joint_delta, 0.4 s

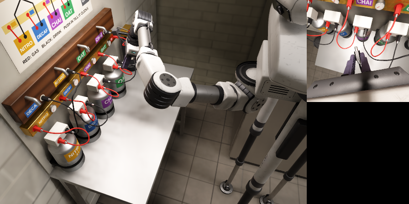R joints -43 111 79 105 -89 -95 -89, 768 -73 354, 37 18 -91, 42 -91 -1, 17. Torso joints 648. Base. Camera 356 671 987, 25 -64 -73, -95 -32 -4

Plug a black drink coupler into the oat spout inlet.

R549492488335509531767483 B500500500
